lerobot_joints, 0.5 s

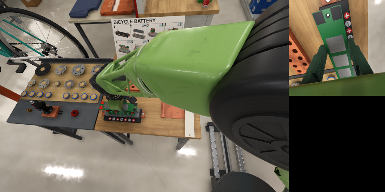R joints -11 42 89 0 48 -29, 921 163 106, 0 0 -100, -64 77 0, 46. Torso joints 560. Camera 595 225 727, 41 -25 -88, -69 -71 -12
{"j1.pos": -10.8, "j2.pos": 42.5, "j3.pos": 89.1, "j4.pos": -0.2, "j5.pos": 48.3, "j6.pos": -29.0, "grip.pos": 44, "t1.pos": 560.1}

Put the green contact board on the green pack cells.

{"j1.pos": -10.7, "j2.pos": 42.6, "j3.pos": 89.1, "j4.pos": 0.0, "j5.pos": 48.3, "j6.pos": -29.4, "grip.pos": 35, "t1.pos": 560.0}
